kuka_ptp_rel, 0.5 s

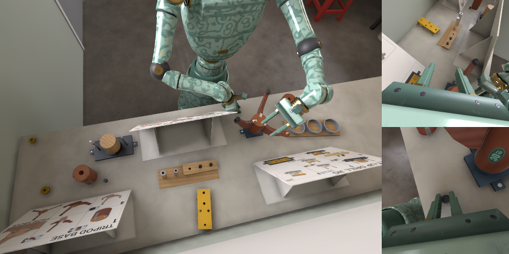R joints 54 25 -77 94 -136 58 -33, 441 30 19, 10 59 -80, 98 -17 0, 19. L joints 72 16 -47 62 -125 86 -70, 650 39 225, 19 -68 -71, -97 -26 -1, 50. Torso joints 304. Base. Camera 919 -369 966, -41 12 -91, 21 98 4

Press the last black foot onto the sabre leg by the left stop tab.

R: PTP_REL {A1 4.65, A2 0.52, A3 1.38, A4 5.29, A5 -1.34, A6 6.03, A7 4.83}
R: GRIP(0.0)
L: PTP_REL {A1 2.15, A2 6.57, A3 0.54, A4 2.48, A5 3.39, A6 4.67, A7 -3.21}
